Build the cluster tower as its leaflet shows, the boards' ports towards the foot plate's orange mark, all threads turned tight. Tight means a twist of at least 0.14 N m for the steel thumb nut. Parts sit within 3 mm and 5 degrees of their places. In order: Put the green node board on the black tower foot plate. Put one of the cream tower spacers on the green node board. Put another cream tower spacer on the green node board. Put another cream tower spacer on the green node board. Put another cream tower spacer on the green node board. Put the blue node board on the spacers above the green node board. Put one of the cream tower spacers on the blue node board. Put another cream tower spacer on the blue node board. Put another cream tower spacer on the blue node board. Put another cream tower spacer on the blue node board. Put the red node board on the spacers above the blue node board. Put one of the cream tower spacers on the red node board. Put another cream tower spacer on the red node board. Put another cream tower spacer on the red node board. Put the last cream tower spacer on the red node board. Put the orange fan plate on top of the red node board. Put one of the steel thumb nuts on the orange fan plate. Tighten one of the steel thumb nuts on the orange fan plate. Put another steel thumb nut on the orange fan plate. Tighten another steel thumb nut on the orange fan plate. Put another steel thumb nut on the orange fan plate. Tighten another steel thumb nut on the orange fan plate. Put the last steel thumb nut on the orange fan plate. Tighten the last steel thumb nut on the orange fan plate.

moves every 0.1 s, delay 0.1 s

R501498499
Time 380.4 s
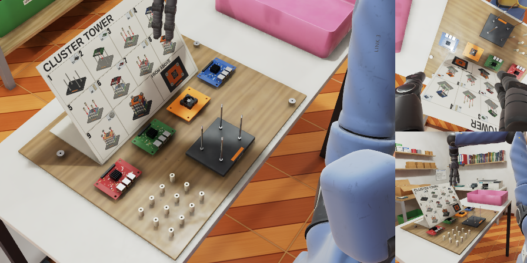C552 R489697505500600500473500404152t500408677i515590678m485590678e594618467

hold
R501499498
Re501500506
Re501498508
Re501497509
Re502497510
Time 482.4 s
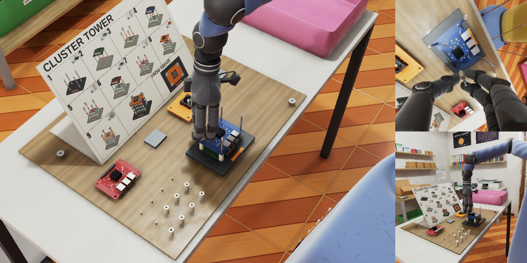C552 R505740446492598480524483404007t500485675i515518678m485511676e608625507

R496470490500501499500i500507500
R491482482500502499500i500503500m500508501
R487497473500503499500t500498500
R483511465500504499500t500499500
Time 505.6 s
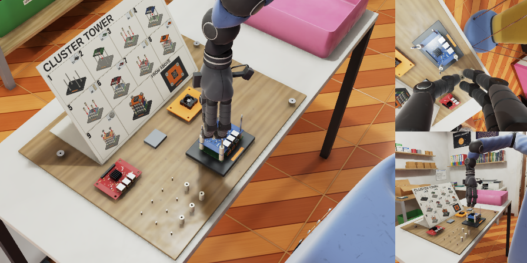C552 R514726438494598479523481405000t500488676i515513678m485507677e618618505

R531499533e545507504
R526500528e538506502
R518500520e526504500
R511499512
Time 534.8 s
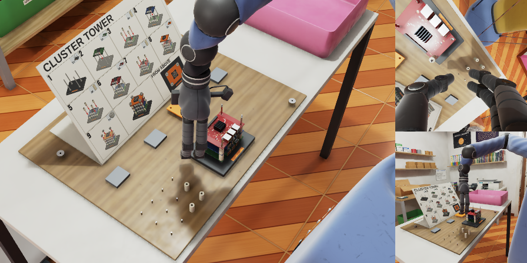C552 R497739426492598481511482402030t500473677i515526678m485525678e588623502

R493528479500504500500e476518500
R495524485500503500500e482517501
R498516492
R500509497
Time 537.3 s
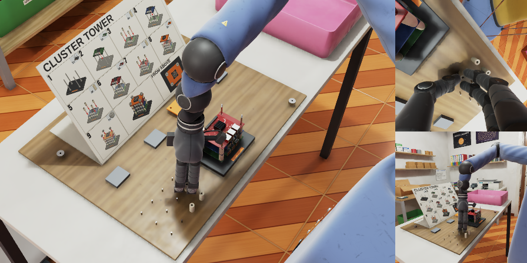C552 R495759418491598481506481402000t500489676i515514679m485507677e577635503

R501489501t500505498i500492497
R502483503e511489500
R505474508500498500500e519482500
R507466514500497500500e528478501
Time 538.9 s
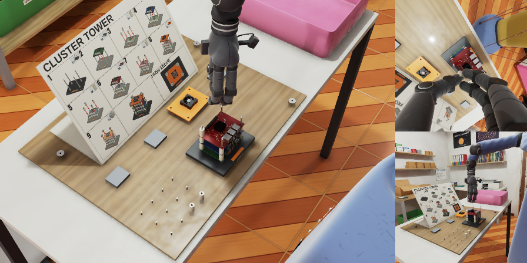C552 R516726461494598479523481405000t500490676i515511678m485507676e626617504

R503500505
R501499500
hold
hold
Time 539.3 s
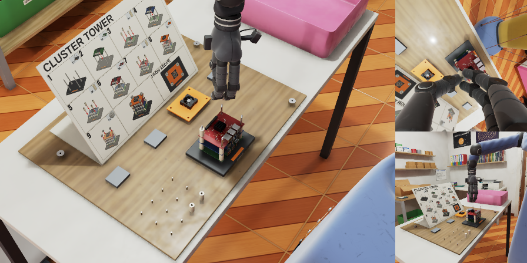C552 R517726463495598480523481404000t500490676i515511678m485507676e627617504

hold
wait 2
R500501499
R500504499499499501500
R500507499498499501500
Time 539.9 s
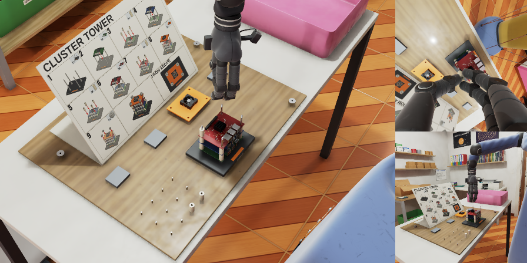C552 R517726463495598479523481404000t500490676i515511678m485507676e627618505

R500508499498500501500
R500508499
R500507498
R500504498
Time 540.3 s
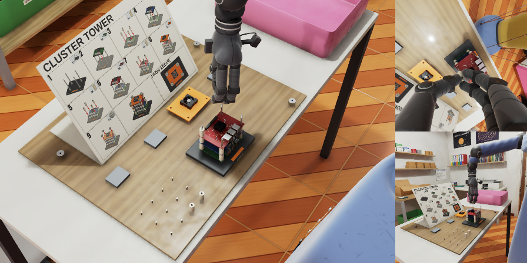C552 R517730463493597477523479405000t500490676i515511678m485507676e627621506

R500502498
hold
hold
hold
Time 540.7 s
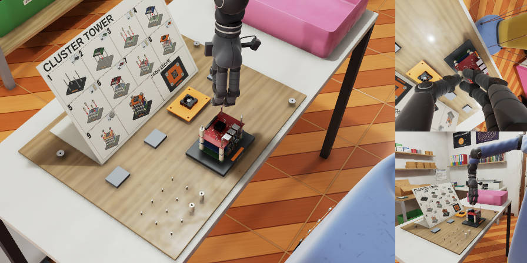C552 R517732463493597477523479405000t500490676i515512678m485507676e627622506

R500500499
R500503499
R500507499e499503501
R500512499
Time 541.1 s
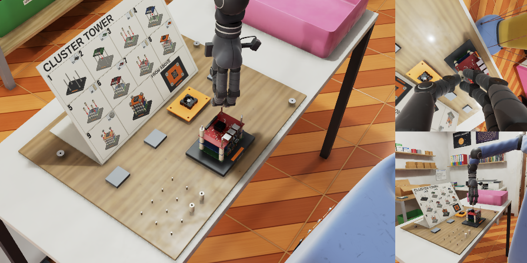C552 R518733463493597477523479405000t500489676i515513678m485507676e627622507

R500514498
R500514498
R500509498
R501505499
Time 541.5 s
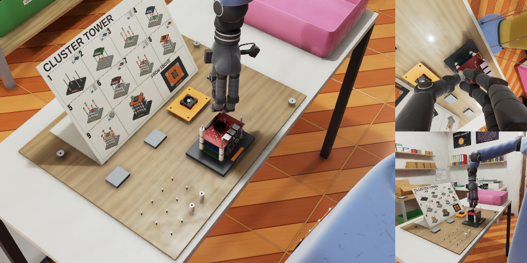C552 R517739463494597477523479405000t500489676i515513678m485507676e625625508

hold
hold
hold
R500498498t500503499i500496499
R500497498t500500499i500499500
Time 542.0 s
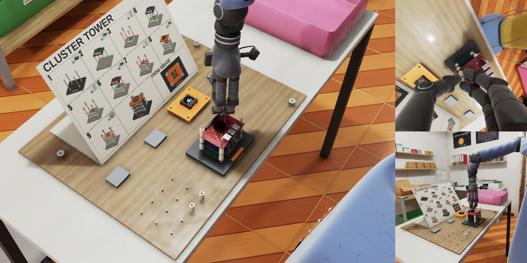C552 R517740463493597477523479405000t500489676i515513678m485507676e625626508

R500493498t500499500i500501500m500502500
R500489499t500498500i500503500m500503500
R500480498t500497500i500504499m500505500
R500472497t500491500i500508499m500509501e506484493
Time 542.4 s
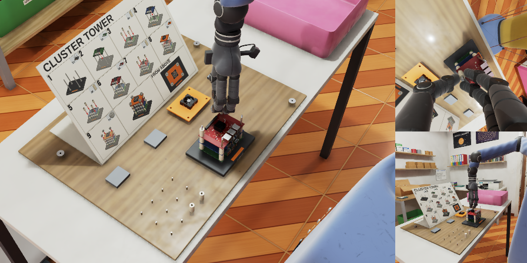C552 R517736463493597477523479405004t500486677i515516679m485509676e627623507

R497469490t500487500i500511500m500514502
R493472481i500508500m500513501
R490482468i500504500m500509501
R487491459
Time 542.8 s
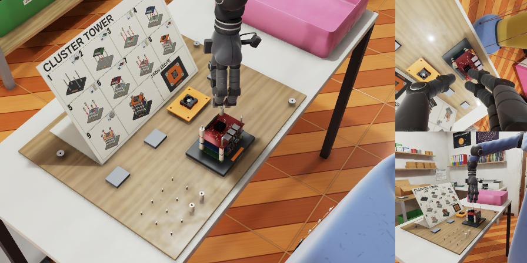C552 R515724455493597478523480405029t500473677i515526678m485524678e624616504

R485502454e469497497
R485510453501500500500e465500498
R486518454e462507499
R487524455500500500500e460513500
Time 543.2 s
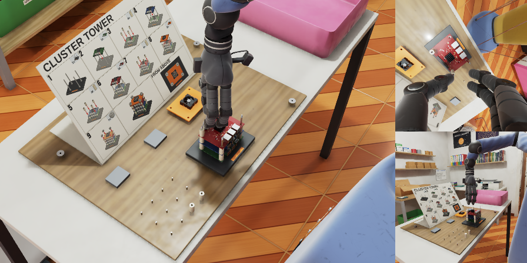C552 R509728436494598479523481405030t500473677i515526678m485525678e608616503

R487528457e458516500
R487530457e456518498
R487530457500500500500
R487530458
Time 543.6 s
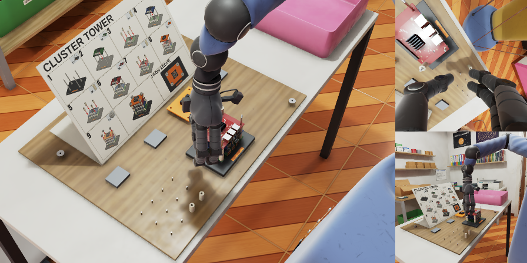C552 R503741418495598479523481405030t500473677i515526678m485525678e588621501

R488527461
R490523467
R493516476
R496509485e486506496
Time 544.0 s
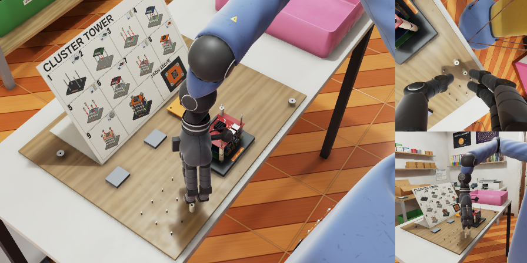C552 R499751406495598479523481405030t500473677i515526678m485525678e571629498

R499503493500500500500
hold
hold
hold
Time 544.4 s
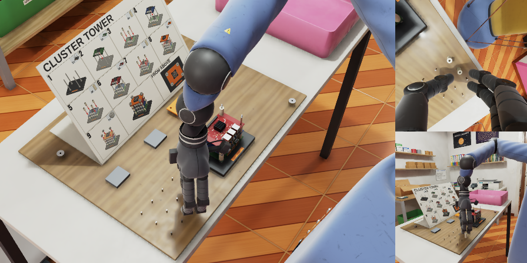C552 R498752403495598479523481405030t500473677i515526678m485525678e569628497

hold
R499501499t500505500i500495500m500495500
R499504499
R499508499t500505500i500495500m500495500
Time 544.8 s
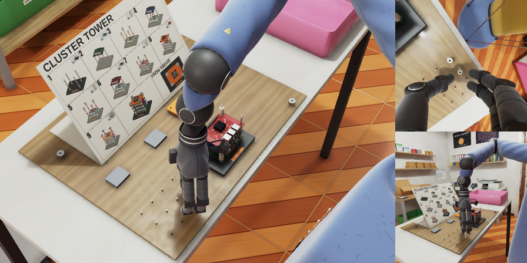C552 R498753403495598479523481405023t500476677i515522678m485522678e569629497

R500510499t500505500i500495500m500495500
R500511498t500505500i500495500m500495500
R500509498t500505500i500495500m500495500
R500506499t500505500i500495500m500495500
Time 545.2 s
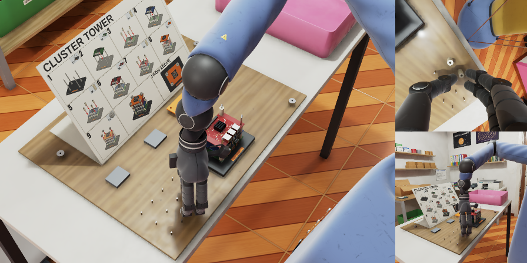C552 R498758403495598479523481405012t500482677i515517678m485516678e567633498

R500503499t500505500i500495500m500495500
Rt500505500i500495500m500495500
Rt500505500i500494500m500495500
Rt500499500i500500499m500495500
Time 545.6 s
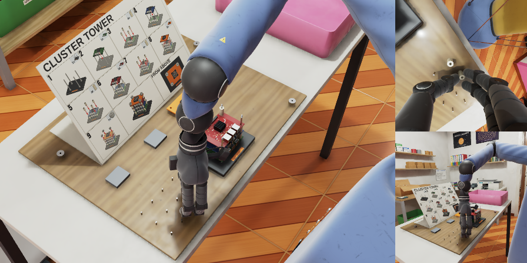C552 R498759403495598479523481405002t500487677i515513679m485510678e567633498

Rt500503498i500496498m500499499
Rt500506497i500494497m500498498
R500499499
R500496499
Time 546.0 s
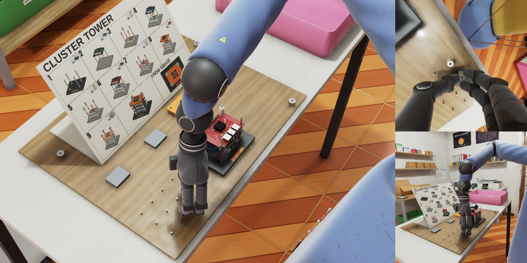C552 R498759403495598479523481405000t500488676i515513678m485507677e567634498

R500492499m500499500
R502486502
R504480507
R509474516e530482506
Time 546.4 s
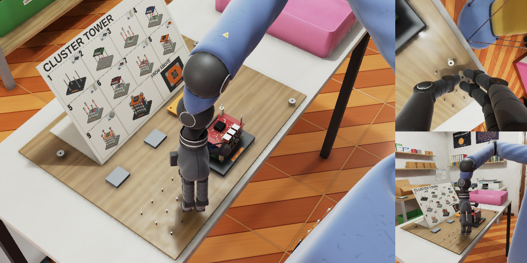C552 R499754405495598479523481405000t500488676i515513678m485507677e571630498

R513470525e541479508
R517468532e550481510
R520468536e554484510
R521469538e556484508
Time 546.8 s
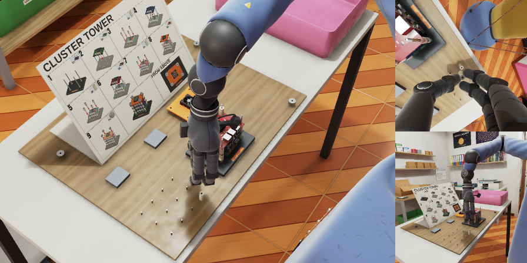C552 R506741418494598479523481405000t500488676i515513678m485507677e591621502

R520469537
R518472534
R516475529
R511483520
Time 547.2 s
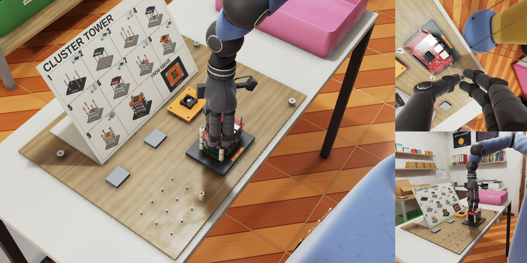C552 R515729433494598479523481405000t500488676i515513678m485507677e612616503

R506489512
R502495505
hold
hold
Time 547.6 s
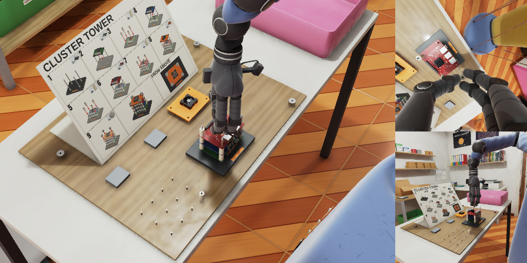C552 R516726437495598479523481405000t500488676i515513678m485507677e616615503

hold
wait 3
R500501498
R500504499
R500507499e501503502
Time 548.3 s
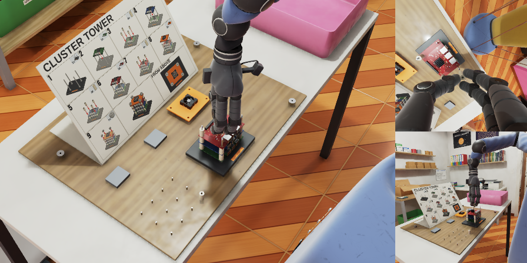C552 R516727437495598479523481405000t500488676i515513678m485507677e615616503

R501508499501500501500
R501507498
R500507499
R500505499
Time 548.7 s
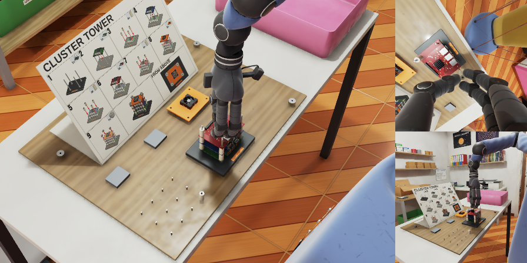C552 R517730437494598480523482404000t500488676i515513678m485507677e615617504

R500503499
hold
hold
hold
